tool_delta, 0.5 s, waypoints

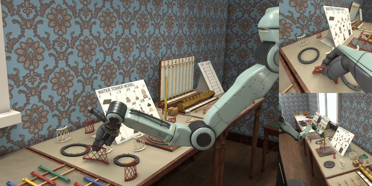R -187 517 1210, -51 86 4, 23 9 97, 0, tips 20 48 148, 31 64 149, 9 63 149, -14 48 74. Base. Camera 1348, 0 22 98, 100 -1 0

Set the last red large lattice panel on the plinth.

R511498474499500500500t502513495i498492497m499494497r500502495 B500500500
